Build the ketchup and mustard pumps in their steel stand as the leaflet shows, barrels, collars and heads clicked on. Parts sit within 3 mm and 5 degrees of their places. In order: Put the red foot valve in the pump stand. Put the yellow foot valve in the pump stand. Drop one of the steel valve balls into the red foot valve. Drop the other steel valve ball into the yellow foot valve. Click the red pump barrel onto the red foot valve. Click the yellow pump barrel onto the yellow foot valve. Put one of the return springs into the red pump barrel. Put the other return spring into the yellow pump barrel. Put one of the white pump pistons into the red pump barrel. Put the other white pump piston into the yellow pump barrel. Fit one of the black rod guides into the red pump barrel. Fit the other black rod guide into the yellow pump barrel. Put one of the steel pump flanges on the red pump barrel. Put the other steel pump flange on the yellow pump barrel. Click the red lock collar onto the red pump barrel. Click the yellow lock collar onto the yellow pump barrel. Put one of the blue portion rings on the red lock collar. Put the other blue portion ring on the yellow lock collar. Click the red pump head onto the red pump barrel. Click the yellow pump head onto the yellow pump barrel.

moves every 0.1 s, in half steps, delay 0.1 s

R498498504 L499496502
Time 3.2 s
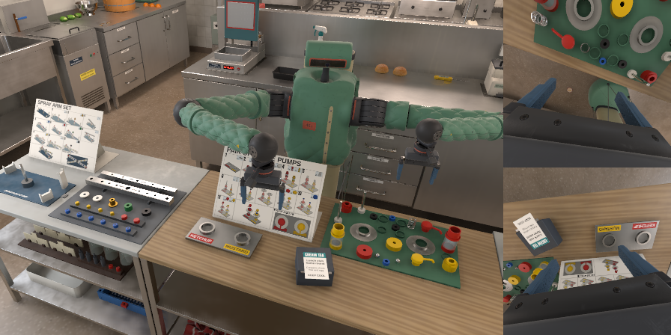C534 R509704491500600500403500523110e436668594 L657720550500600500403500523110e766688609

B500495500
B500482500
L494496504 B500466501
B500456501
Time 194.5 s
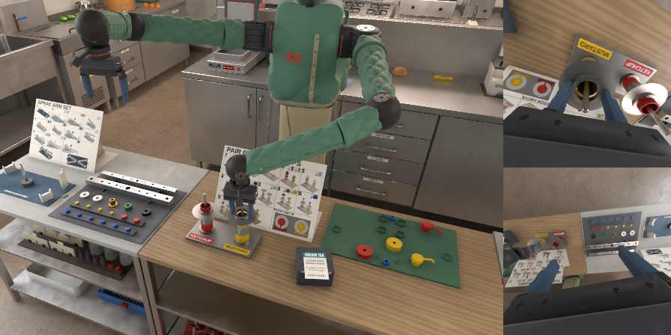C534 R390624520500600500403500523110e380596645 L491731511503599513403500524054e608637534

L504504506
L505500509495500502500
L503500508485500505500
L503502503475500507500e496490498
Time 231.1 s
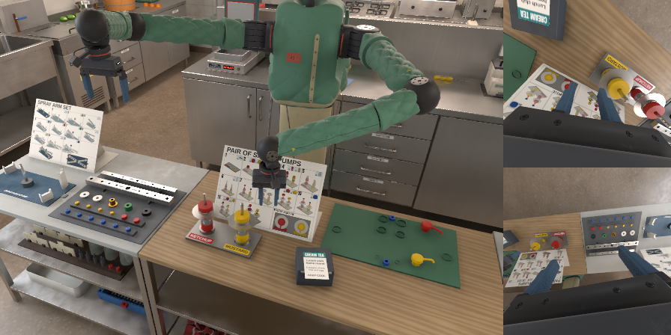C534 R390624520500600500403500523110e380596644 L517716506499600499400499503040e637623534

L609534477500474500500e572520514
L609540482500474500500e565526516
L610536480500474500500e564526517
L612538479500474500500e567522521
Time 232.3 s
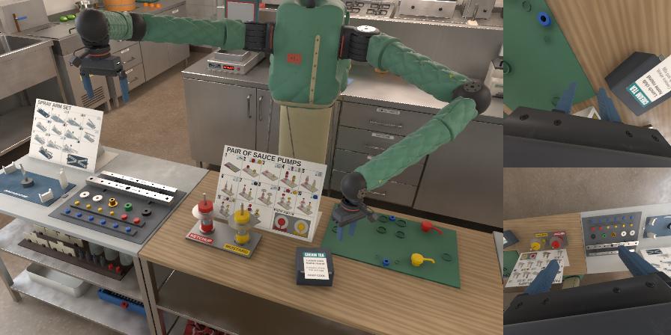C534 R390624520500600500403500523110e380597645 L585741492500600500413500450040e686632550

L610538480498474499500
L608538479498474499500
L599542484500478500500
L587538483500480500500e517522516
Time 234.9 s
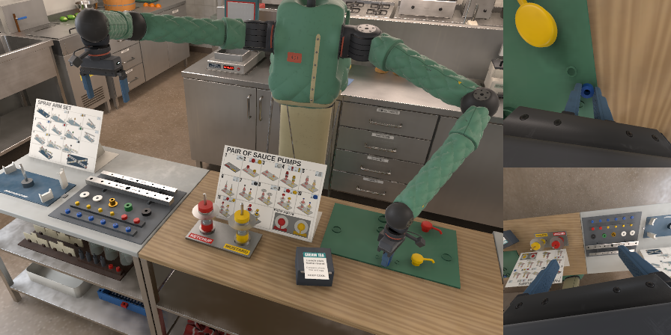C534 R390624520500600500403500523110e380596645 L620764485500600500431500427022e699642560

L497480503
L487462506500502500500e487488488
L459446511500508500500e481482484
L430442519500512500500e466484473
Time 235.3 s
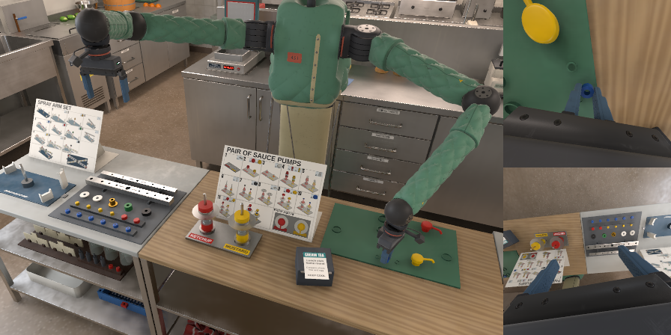C534 R390624520500600500403500523110e380596645 L618760486500600500430500428022e700640560

L410446526500514500500e452488465
L400452528500516500500
L397456530500518500500
L398460528500518500500e432498460
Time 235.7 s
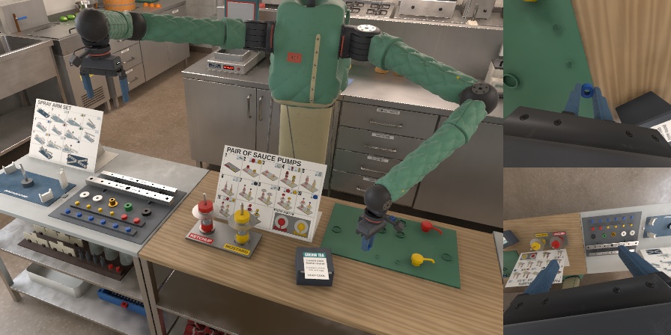C534 R390624520500600500403500523110e380596645 L599749491500600500423500436022e694635555

L397460530500518500500e431496461
L397460530502518501500e427498462
L397460530502518501500e424498463
L398460528500518500500e422498464
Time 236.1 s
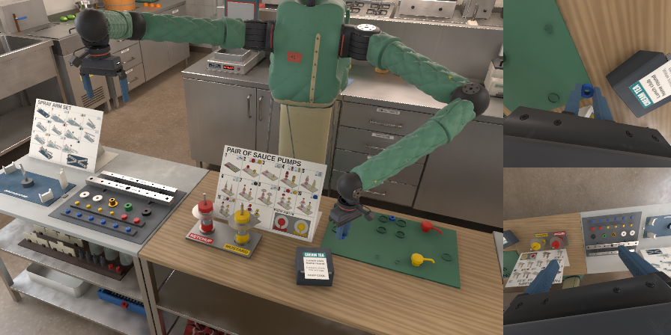C534 R390624520500600500403500523110e380596645 L577741496500600500415500447022e683633549

L398460528500518500500e419498465
L396460529499518502500e413496465
L400462528499518502500e416494468
L400460528500518500500e414494472
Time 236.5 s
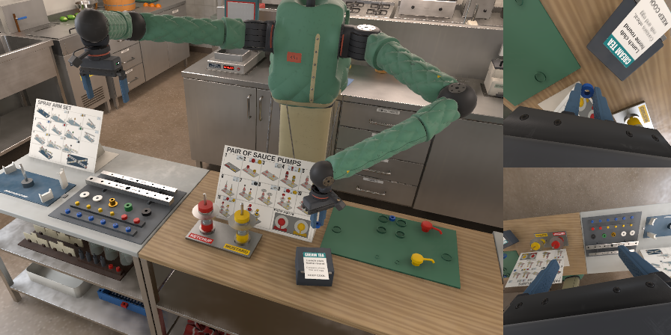C534 R390624520500600500403500523110e380596645 L555734502500600500409500458022e669631542

L400458528500516500500e407498473
L398460528500516500500e402500475
L398462528500518500500e405498479
L400460528499518502500e402500482
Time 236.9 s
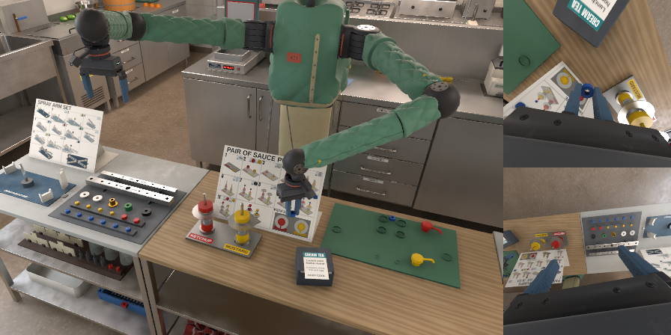C534 R390624520500600500403500523110e380596645 L534726507500600500405500470022e652628537

L398460528499518502500e398496485
L398460528499518502500
L401460527500518500500
L397460530500518500500e392498495
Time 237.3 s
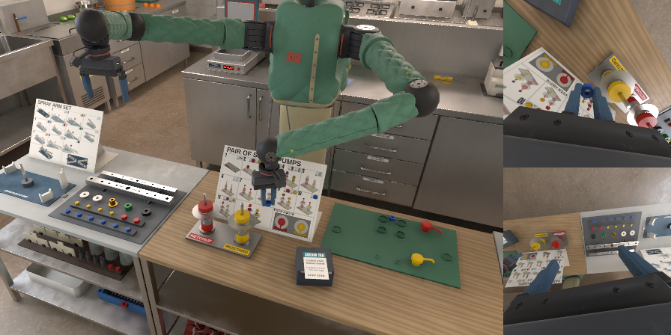C534 R390624520500600500403500523110e380596645 L512718512500600500401500483022e634625534

L398460528500516500500
L397458530499518502500
L400460528499518502500e394502507
L401462527499518502500e388496511
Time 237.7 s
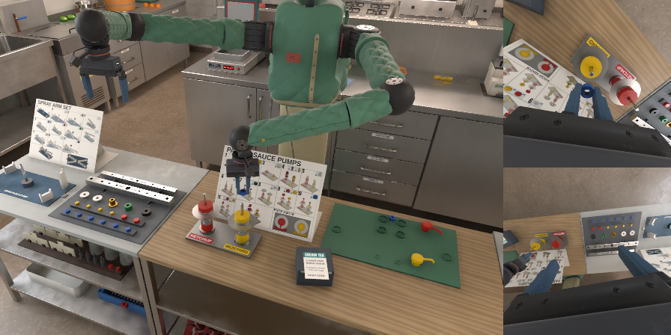C534 R390624520500600500403500523110e380596645 L490711518500600500400500496022e615623533

L398462528500516500500
L397468530500516500500
L406492529499516502500
L417512523499516502500e399526526
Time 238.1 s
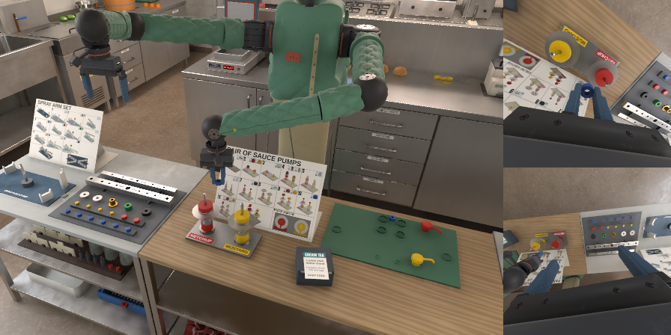C534 R390624520500600500403500523110e380596645 L468705523500600500400500508022e594621535

L445538514497510501500
L466554510497506501500
L490552504
L500532504
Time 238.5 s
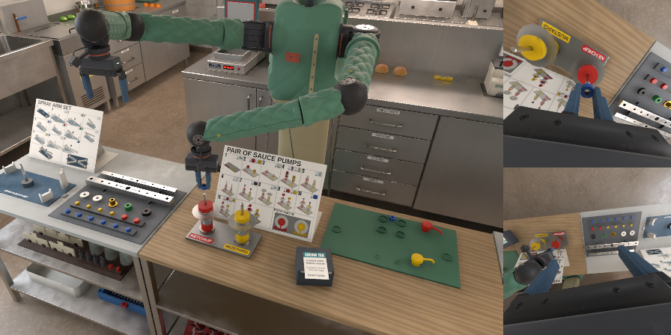C534 R390624520500600500403500523110e380596644 L457714526500600500401500515022e581626539

L504514502
hold
hold
hold
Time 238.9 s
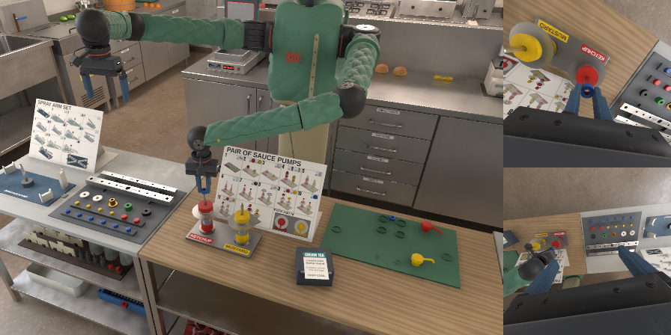C534 R390624520500600500403500523110e380596644 L457717526500600499401500515022e580629539

hold
L504500502501500498500
L504502502
L504504502
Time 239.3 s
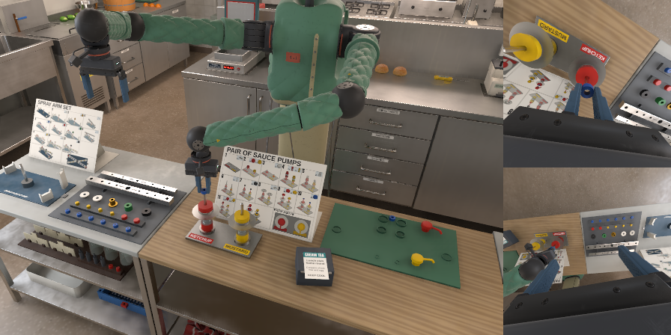C534 R390624520500600500403500523110e380596644 L457717526501600500401501515022e580630540

L504506502
L504508502
L501506503
L501502503
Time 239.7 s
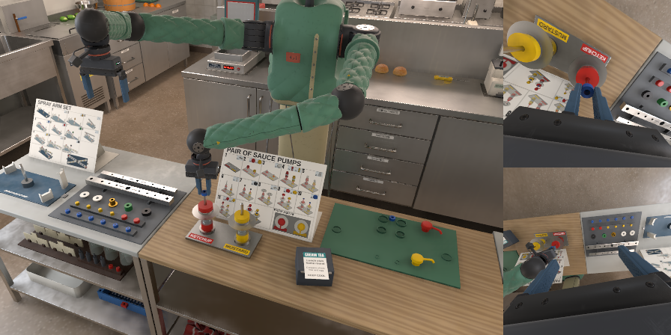C534 R390624520500600500403500523110e380596644 L457719526501600500401501515022e579631540

hold
L504496502
hold
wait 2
L502512501
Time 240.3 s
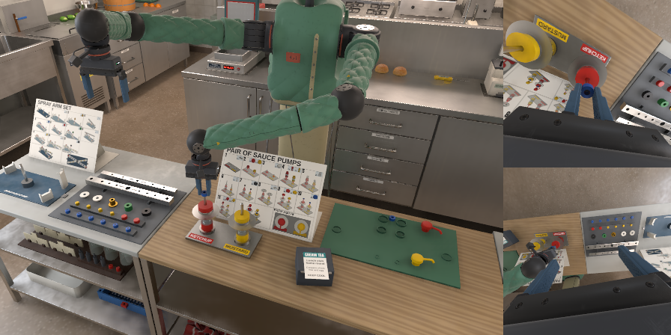C534 R390624520500600500403500523110e380596644 L457720526501600500401501515022e579631540

L502528501
L503540503e476532512
L503540503
L504534502
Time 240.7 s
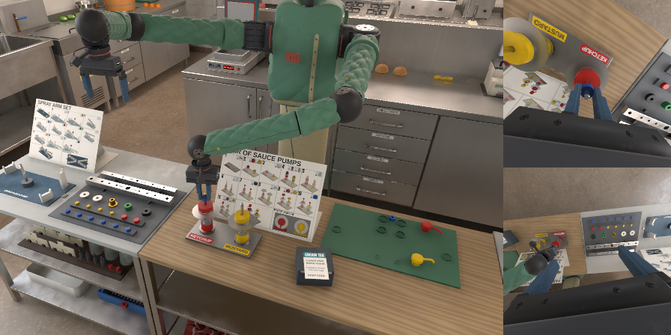C534 R390624520500600500403500523110e380596644 L457726526501600500401501515022e578634540

L502524501500500500514
L501510503
hold
L503498503
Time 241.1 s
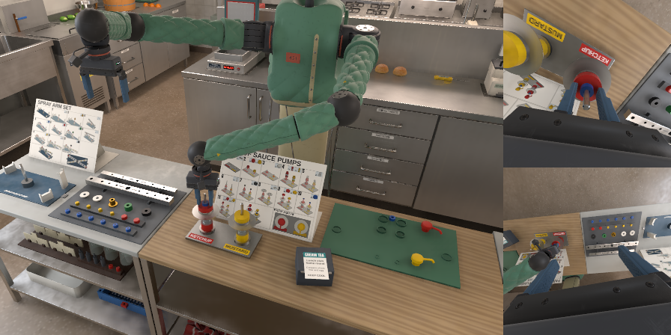C534 R390624520500600500403500523110e380596644 L457731526501600500401501515036e577637541

hold
hold
hold
L502476501
L504454502
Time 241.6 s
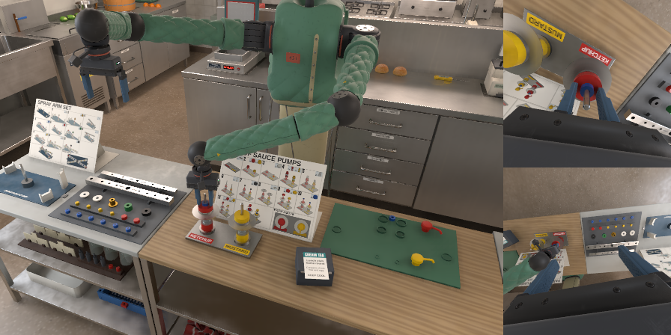C534 R390624520500600500403500523110e380596644 L457731526501600500401501515036e577638541

L506424500e496468498
L517406500498498499500e507454494
L541404495500492500500e527452487
L564420491500488500504
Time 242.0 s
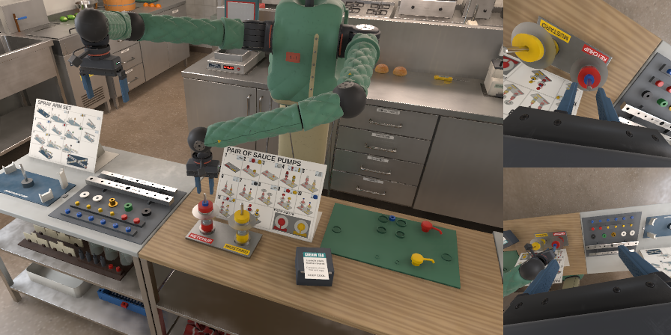C534 R390624520500600500403500523110e380596644 L459715526501600499401501514036e580629539

L590448485500484500500
L606484485500482500500
L613510481502480501500e584508484
L615522482502480501500
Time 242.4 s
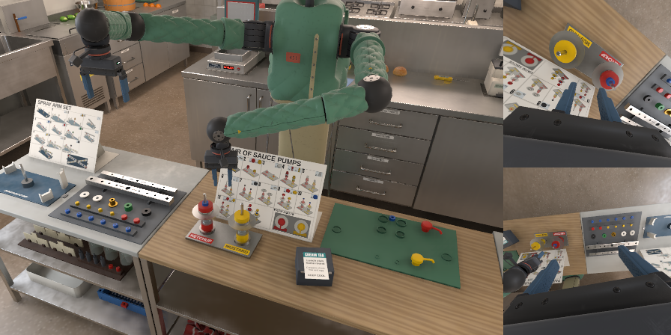C534 R390624520500600500403500523110e380596644 L477708523501600499400501502040e598622535

L614528484500480500500
L614528486501480498500e586520496
L614526486501480498500e582514499
L613526483500480500500e587518503
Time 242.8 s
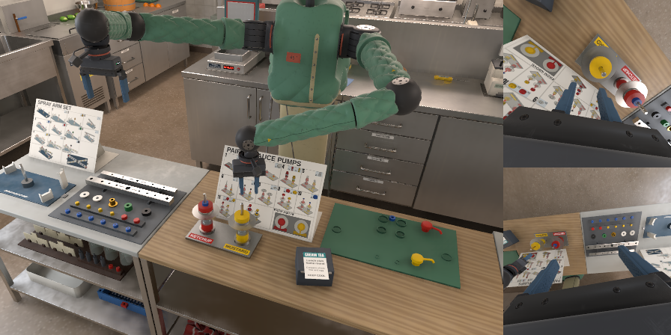C534 R390624520500600500403500523110e380596645 L501714519501600500401501487040e620623533

L613526483500480500500e584520506
L617528483502480501500e589520510
L614530484500480500500e585520513
L613528483500480500500e580514515
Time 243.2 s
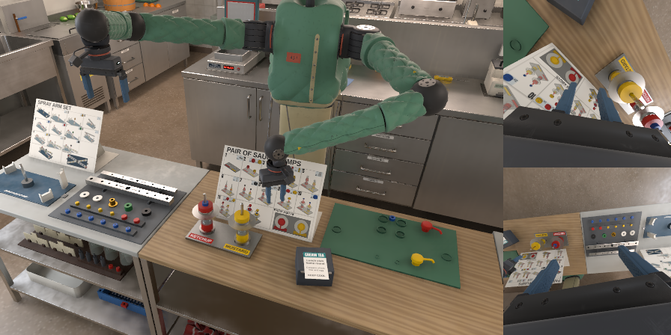C534 R390624520500600500403500523110e380596645 L524720516500600500404500473040e641625534

L609528486500480500500
L611526487500480500500
L615526488500480500500e578520525
L612526489500480500500e577510527
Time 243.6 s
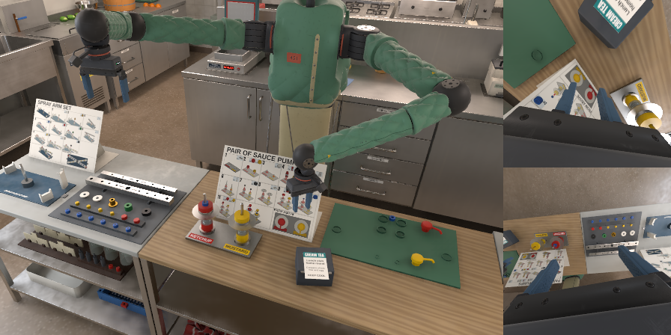C534 R390624520500600500403500523110e380596645 L547726512500600500409500459040e661627539

L614528490500480500500e572512529
L615528493501480498500e573518534
L615526499500480500500e572512536
L611530508500480500500
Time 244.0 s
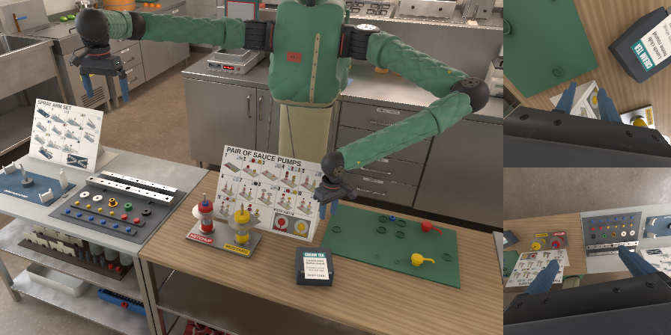C534 R390623520500600500403500523110e380596645 L571732510501600500416500446040e680628547

L610530521500480500500
L607526535500480500500
L605528545500480500500e570512550
L600526551500482500500e568504551
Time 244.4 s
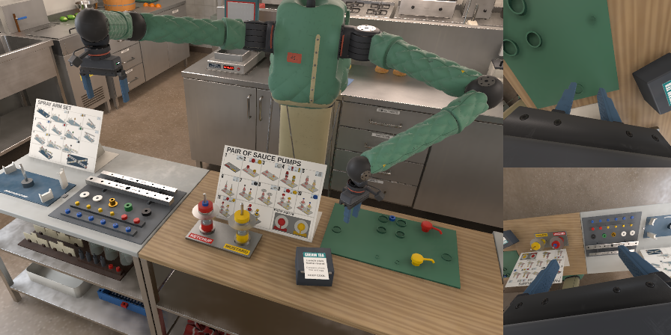C534 R390624520500600500403500523110e380596645 L593739515500600500424500434040e698630558

L602528557500480500500
L600530558500480500500
L600530558500480500500
L598528557500480500500e559506563
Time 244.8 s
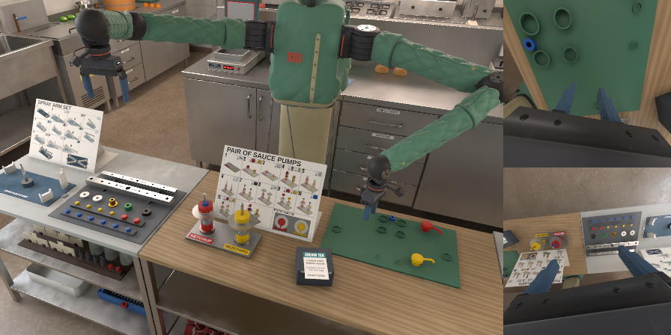C534 R390624520500600500403500523110e380596644 L614745527500600499435500424040e715631572

L599530560500480500500e556500564
L593528557500480500500
L586528554502482501500
L579530549502484501500
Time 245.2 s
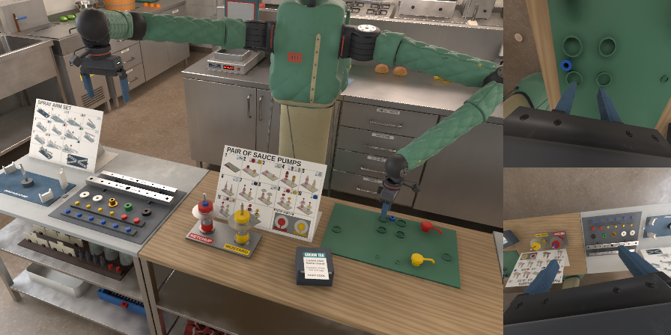C534 R390624520500600500403500523110e380596644 L634752539500600500446500416040e729631587

L554526533500490500500
L527520518500494500500
L508512507
hold
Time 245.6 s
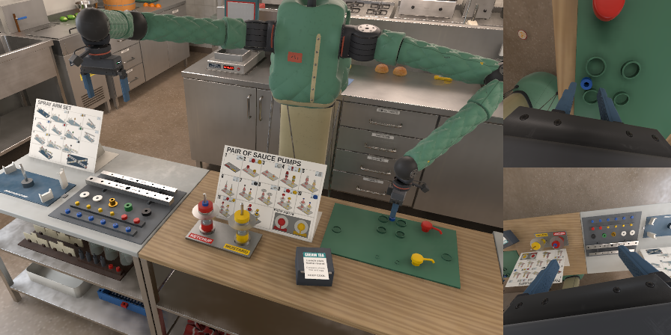C534 R390623520500600500403500523110e380596644 L644757545499600500452500412040e736632597

hold
hold
hold
hold
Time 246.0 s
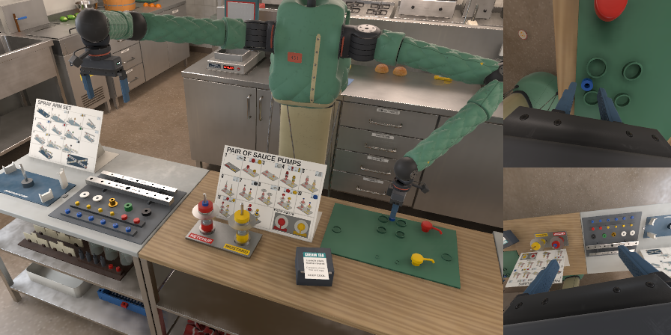C534 R390624520500600500403500523110e380596644 L644757545500600500452500412040e736632597

hold
L497498501
hold
hold
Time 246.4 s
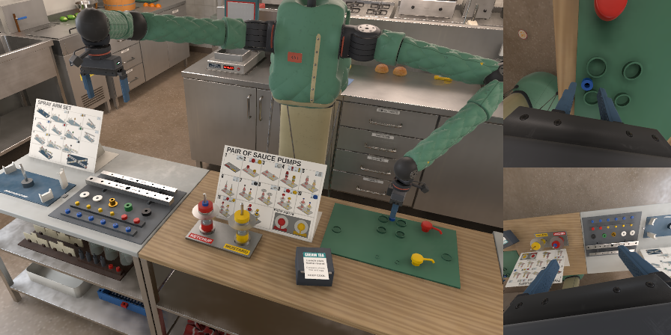C534 R390624520500600500403500523110e380596644 L643757545499600500452500412040e736632597

hold
hold
L501512503
L501528503
L501532503
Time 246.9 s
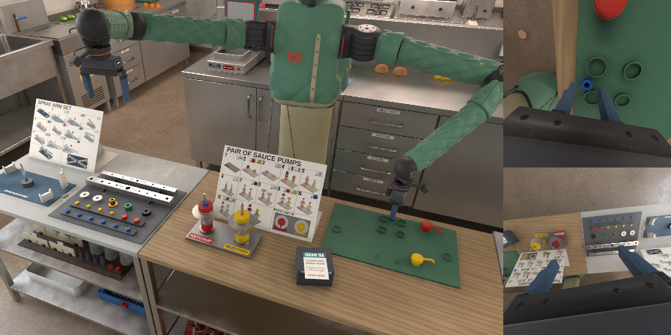C534 R390624520500600500403500523110e380596644 L643758545500600500452500412040e735633597

L501526503
L499512502
L499502502498500499500
hold
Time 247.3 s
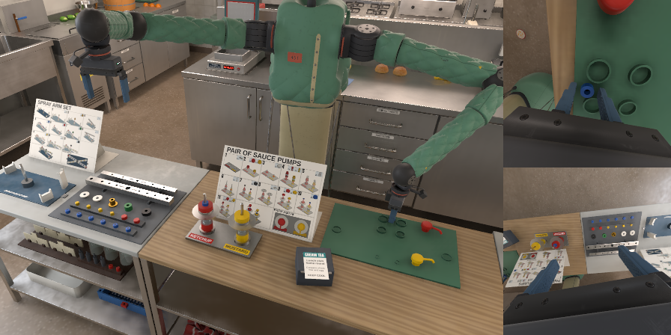C534 R390624520500600500403500523110e380596644 L643764545500600500452500412040e734635595

L501496503500500500473
hold
hold
hold
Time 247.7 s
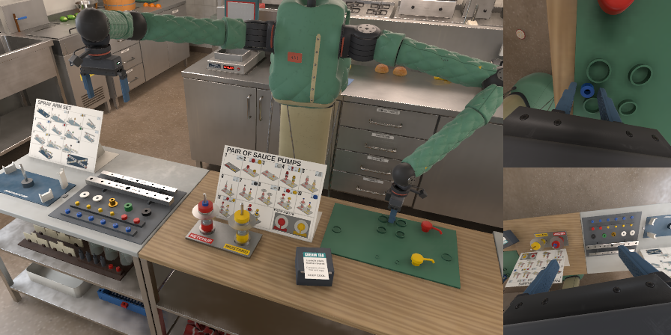C534 R390624520500600500403500523110e380596644 L643764545500600500452500412034e734635595

hold
hold
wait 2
L499480502e494490489
L499458502
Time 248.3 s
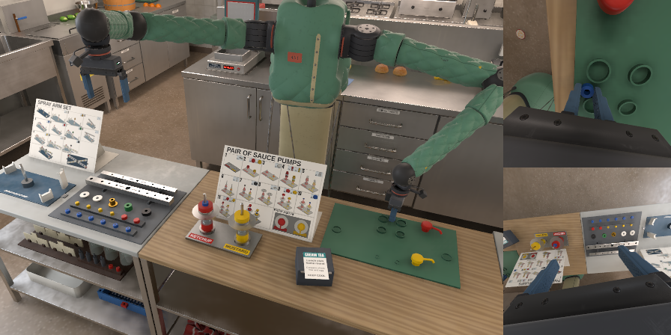C534 R390624520500600500403500523110e380596644 L643764545500600500452500412022e734635595

L499428502
L501406503
L497392501
L490392498501502498500
